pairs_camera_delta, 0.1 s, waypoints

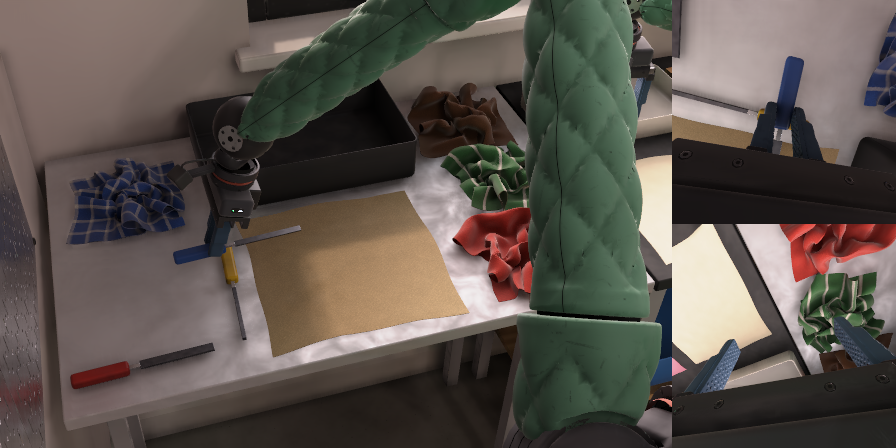R 416 -178 1355, 0 75 66, -100 6 -7, 110. L -185 28 1299, -28 77 57, -30 -63 72, 19. Camera 943, 0 -75 -66

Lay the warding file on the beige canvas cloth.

R: position x=+0 y=+0 z=+0 rotation rx=+0.1 ry=+0.0 rz=+0.0 | L: position x=+61 y=-13 z=+17 rotation rx=-0.7 ry=-1.5 rz=+2.1 grip=-19
